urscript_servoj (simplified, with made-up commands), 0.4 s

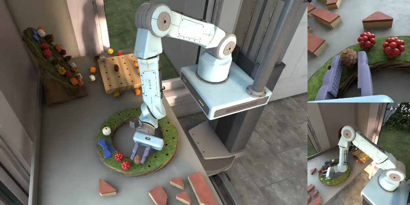R joints -14 57 16 120 136 74 -31, 557 329 46, 62 73 -30, 76 -64 0, 26. Torso joints 509. Base. Camera 644 758 724, -25 -68 -69, -94 34 0
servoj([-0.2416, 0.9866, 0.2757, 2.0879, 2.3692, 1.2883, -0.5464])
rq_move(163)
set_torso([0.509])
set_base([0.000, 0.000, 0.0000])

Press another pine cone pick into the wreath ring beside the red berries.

servoj([-0.2457, 1.0026, 0.2710, 2.0790, 2.3664, 1.2941, -0.5511])
rq_move(255)
